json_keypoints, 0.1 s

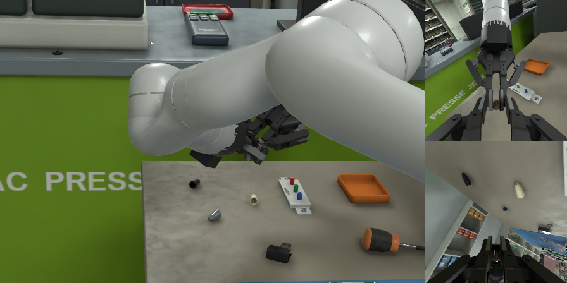R 378 -466 108, 65 54 -54, -76 55 -36, 13. L 393 -433 130, -41 -81 -42, -76 56 -34, 31. Camera 493 597 525, -5 -93 -36, -100 3 5
{"right": {"points": [300.3, -530.5, 173.4, 390.1, -475.0, 114.2, 365.4, -457.0, 102.5]}, "left": {"points": [441.8, -335.6, 179.6, 373.5, -418.8, 120.9, 411.8, -447.0, 138.2]}}

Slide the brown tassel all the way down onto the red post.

{"right": {"points": [300.3, -530.7, 173.4, 385.3, -471.7, 111.9, 370.2, -460.7, 104.8]}, "left": {"points": [442.5, -335.1, 179.6, 385.9, -426.9, 126.1, 401.0, -438.0, 132.9]}}
